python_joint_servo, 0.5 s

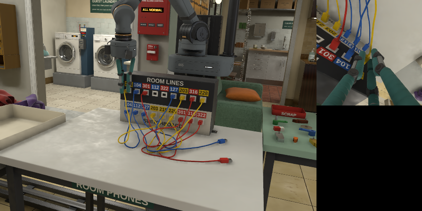R joints -14 57 29 117 -20 45 52, 422 -192 158, -11 -2 -99, 98 -16 -11, 18. Torso joints 853. Base. Camera 1434 292 396, -92 -30 -26, -32 94 5
arm.servo_j([-0.244, 0.989, 0.507, 2.040, -0.351, 0.777, 0.900])
arm.gripper.move(0.018)
torso.move(0.853)
base.move(0.000, 0.000, 0.000)

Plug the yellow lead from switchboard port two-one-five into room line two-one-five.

arm.servo_j([-0.245, 0.996, 0.501, 2.055, -0.359, 0.773, 0.893])
arm.gripper.move(0.009)
